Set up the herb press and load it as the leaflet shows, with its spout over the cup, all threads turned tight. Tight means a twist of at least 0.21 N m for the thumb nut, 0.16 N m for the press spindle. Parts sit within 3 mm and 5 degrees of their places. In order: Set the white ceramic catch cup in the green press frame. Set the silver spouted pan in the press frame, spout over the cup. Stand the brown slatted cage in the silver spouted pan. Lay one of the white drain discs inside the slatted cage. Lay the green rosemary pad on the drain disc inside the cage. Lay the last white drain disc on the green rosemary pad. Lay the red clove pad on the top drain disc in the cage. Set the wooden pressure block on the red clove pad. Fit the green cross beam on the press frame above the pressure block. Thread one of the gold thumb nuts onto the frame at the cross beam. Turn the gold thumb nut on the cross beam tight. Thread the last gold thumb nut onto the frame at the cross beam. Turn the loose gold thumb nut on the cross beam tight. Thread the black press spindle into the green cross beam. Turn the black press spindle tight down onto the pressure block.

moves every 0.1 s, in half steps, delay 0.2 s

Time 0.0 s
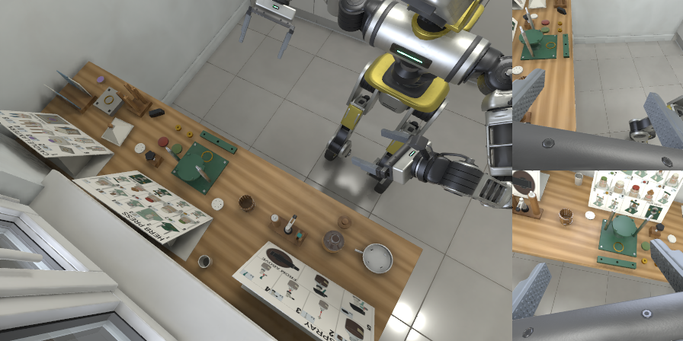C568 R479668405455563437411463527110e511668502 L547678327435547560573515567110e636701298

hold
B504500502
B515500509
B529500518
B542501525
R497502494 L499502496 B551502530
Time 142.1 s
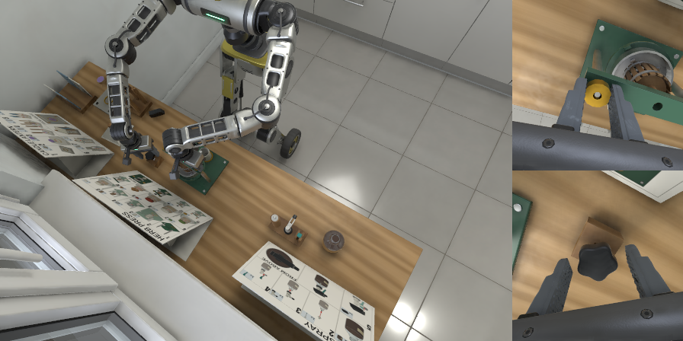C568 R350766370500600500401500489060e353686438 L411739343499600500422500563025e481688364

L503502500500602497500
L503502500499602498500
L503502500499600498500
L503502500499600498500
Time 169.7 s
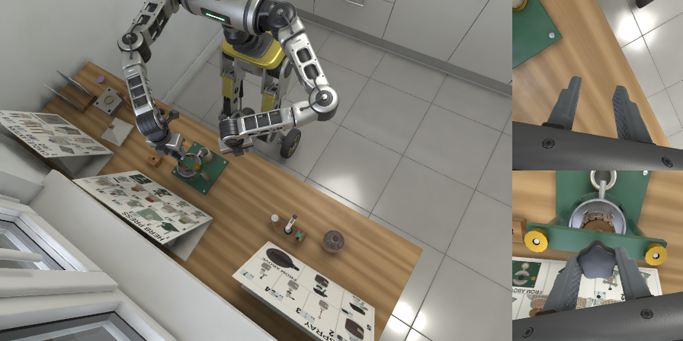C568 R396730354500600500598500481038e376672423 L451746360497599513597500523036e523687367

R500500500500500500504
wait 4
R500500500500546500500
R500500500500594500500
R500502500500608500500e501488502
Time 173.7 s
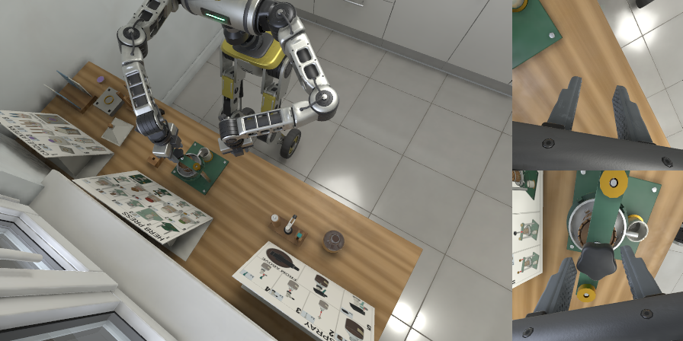C568 R396730354500600500494500600050e378666423 L450746360497599513597500523036e523688367

R500500500498390501500
R500500500498390501500
R500500500500392500500
R500500500500392500500
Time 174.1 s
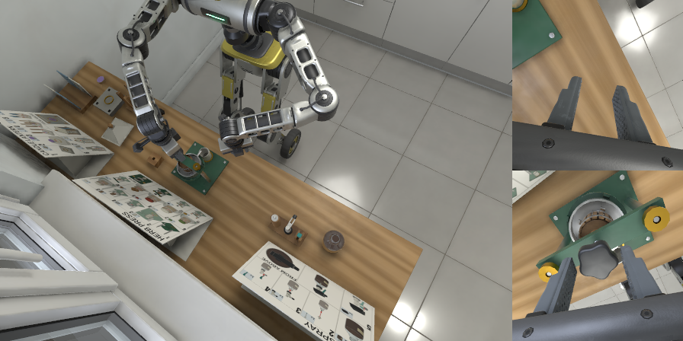C568 R396730354500600500421500562050e377668423 L451746360497599513597500523036e523688367

R500500500500390500500
R500500500500390500500
R500500500500390500500
R500500500500390500500
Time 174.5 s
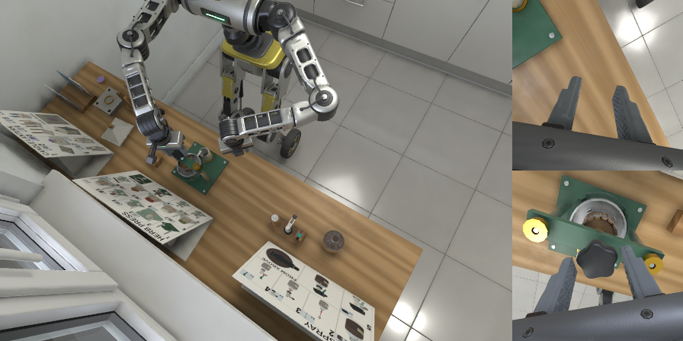C568 R396730354500600500404500473050e377669423 L450746360497599513597500523036e523688367

R500500500500392500500
R500500500500392500500
R500500500500390500500
R500500500500390500500
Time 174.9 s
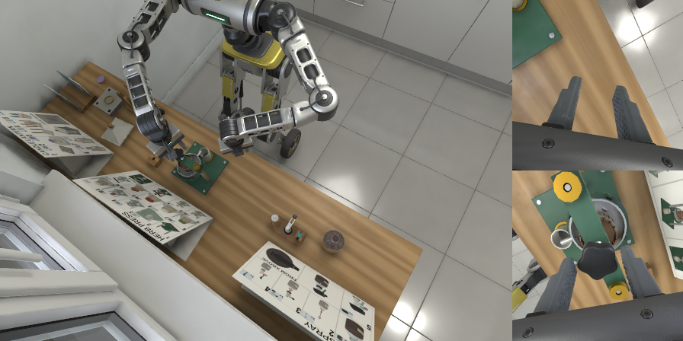C568 R396730354500600500455500411050e377670423 L451746360497599513597500523036e523688367

R500500500500390500500
R500500500500390500500
R500500500500392500500
R500502500500392500500
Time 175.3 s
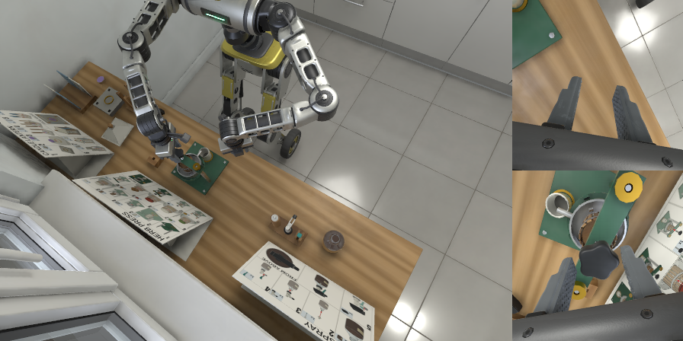C568 R396730354500600500526500404050e376671423 L451746360497599513597500523036e523688367

R500502500500390500500
R500500500500390500500
R500498500500398500483
R500500500500436500500
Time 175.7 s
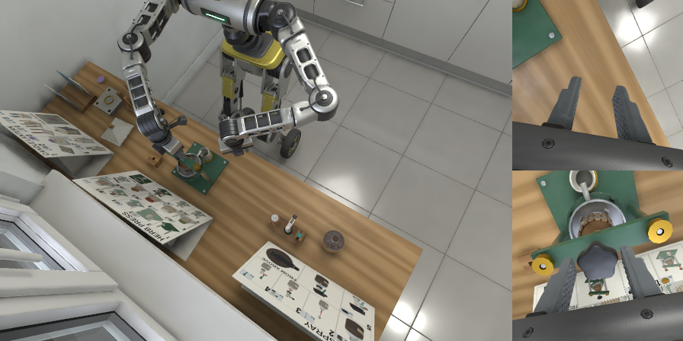C568 R396731354500600500589500454050e376672423 L450746360497599513597500523036e523688367

R500500500500476500500
hold
R500500500500500500493
R500500500500500500504
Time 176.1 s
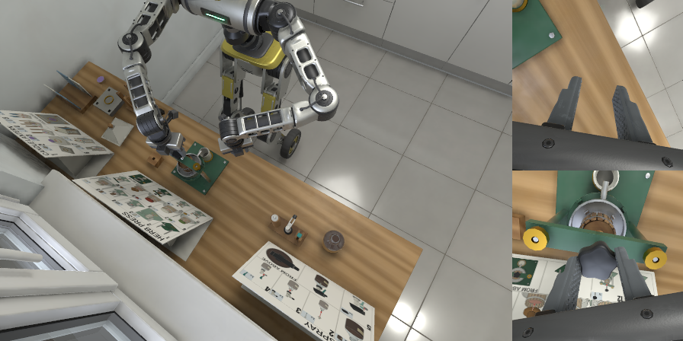C568 R396730354500600500598500482038e376672423 L451746360497599513597500523036e523688367

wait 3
R500500500500546500500
R500500500500592500500
R500500500500608500500
R500500500500608500500
R500500500500608500500e503490498
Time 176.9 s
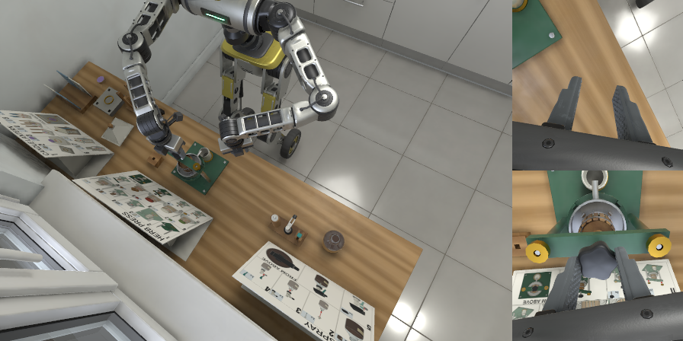C568 R396730354500600500581500442038e376672423 L451746360497599513597500523036e523688367

R500500500500608500500
R500500500500608500500
R500500500500608500500
R500500500500608500500
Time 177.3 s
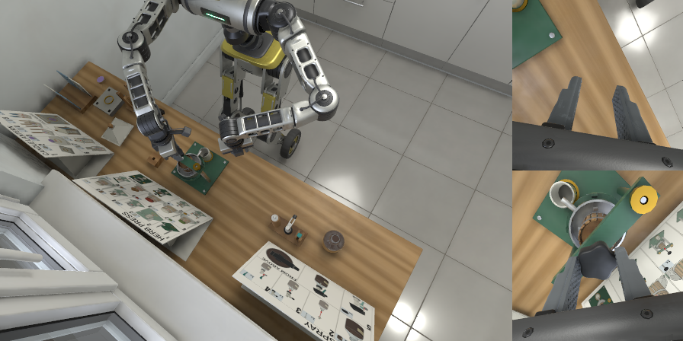C568 R396731353500600500502500400038e377670423 L451746360497599513597500523036e523687367

R498500501500608500500
R498500501500608500500
R498500501500610500500
R500500500500610500500
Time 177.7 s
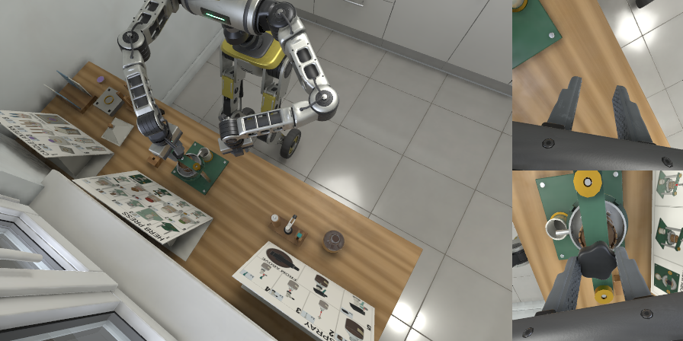C568 R396731353500600500428500430038e377670423 L451746360497599513597500523036e523687367

R501500502502608499500
R501500502500608500500
R501500502500608500500
R501500502502608499500
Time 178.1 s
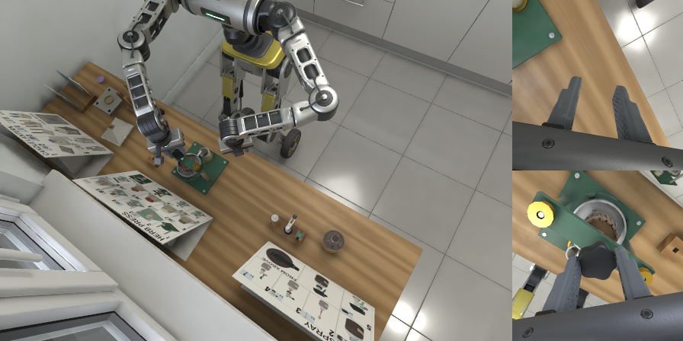C568 R396731353500600500400500496038e377669423 L450746360497599513597500523036e523687367

R501500502502608499500
R501500502500608500500
R501500502500608500500
R501500502500608500500e503490500
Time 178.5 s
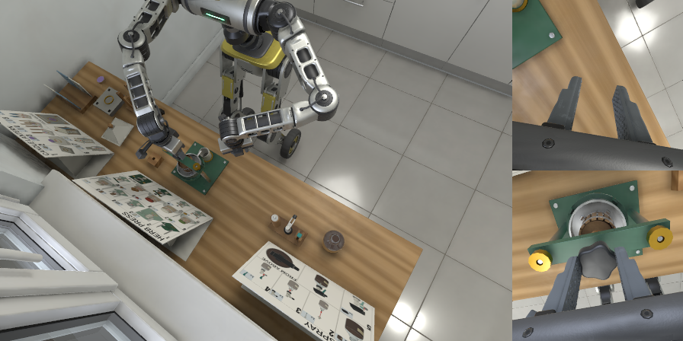C568 R396731353500600500429500570038e377668423 L450746360497599513597500523036e523687367

R501500502500608500500
R501500502499608498500
R501500502499602498500
R503500500500564500500
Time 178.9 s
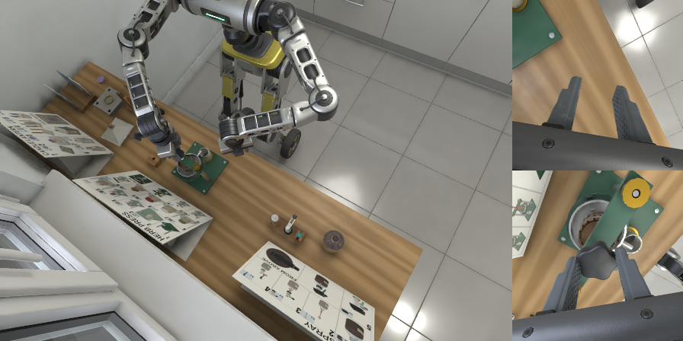C568 R396731353500600500513500599038e378667423 L450746360497599513597500523036e523687367

R503500500500516500512
R502500499500458500500
R499500498500412500500
R498500501500394500500
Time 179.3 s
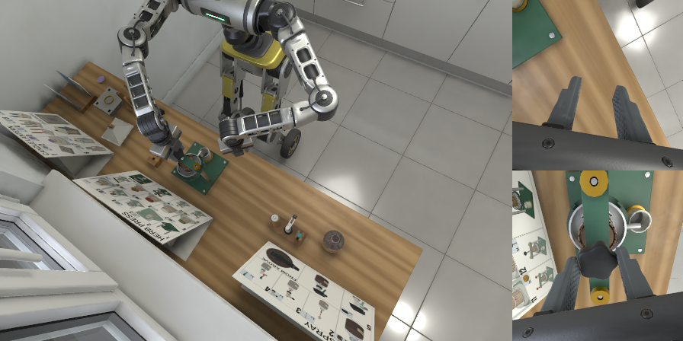C568 R396731354500600500535500594050e378667423 L451746360497599513597500523036e523687367

R498500501500392500500
R500500500500390500500
R499500498500398500483
R500500500500436500500
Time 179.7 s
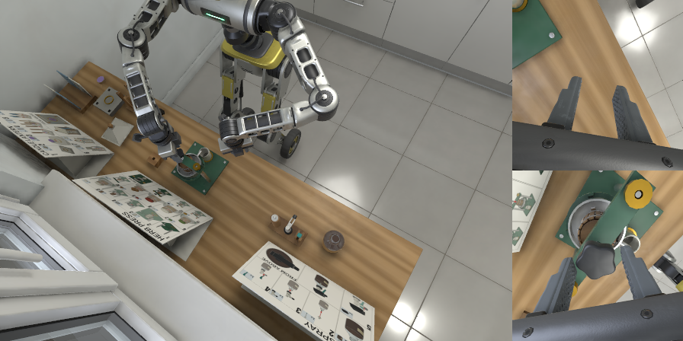C568 R396731354500600500458500591050e378668423 L450746360497599513597500523036e523687367

R500500500500476500500
hold
hold
R500500500500500500493
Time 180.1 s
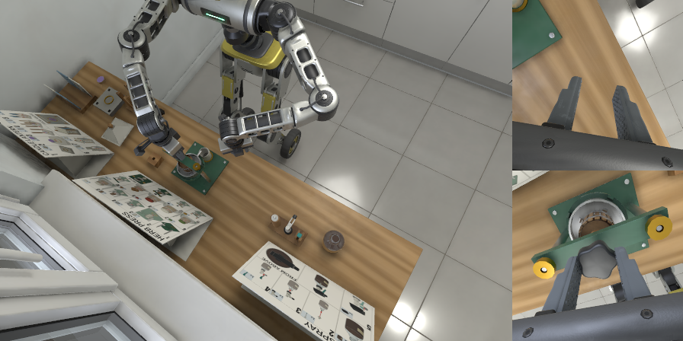C568 R396731353500600500426500567038e378668423 L451746360497599513597500523036e523687367

R500500500500500500504
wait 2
R500500500500530500490
R500500500500560500500
R500500500500568500500
R500500500500568500500
